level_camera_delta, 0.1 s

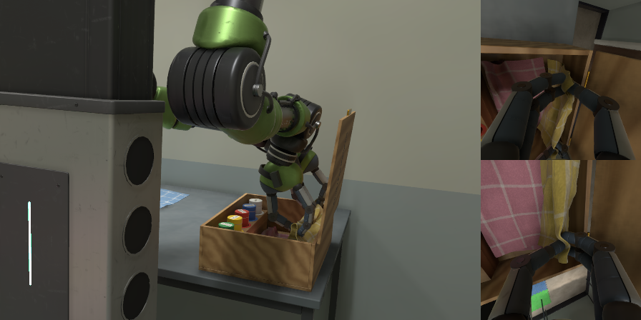R 132 297 864, 34 93 -12, 88 -36 -30, 0, tips 0 -2 140, 12 9 145, -12 9 145. L 195 296 1044, 35 93 -11, 88 -36 -30, 0, tips 0 13 142, 12 -1 142, -12 3 145. Base. Camera 1200, 1 18 98, 100 -5 0

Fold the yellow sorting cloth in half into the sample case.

R488515503503500507500t500513493i500486494m500487494 L489513505503500507500t500484492i500506497m500516491 B500500500
